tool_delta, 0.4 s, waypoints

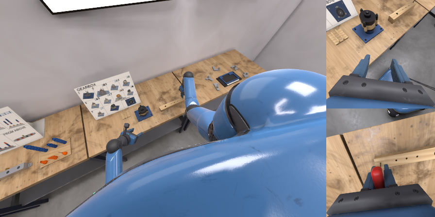R 186 792 609, 0 100 0, -90 0 -44, 22. L -187 745 245, 28 76 58, 91 0 -42, 60. Base. Camera 881, 0 86 51, 100 0 0

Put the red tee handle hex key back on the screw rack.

R500500516500500500479 B500500500
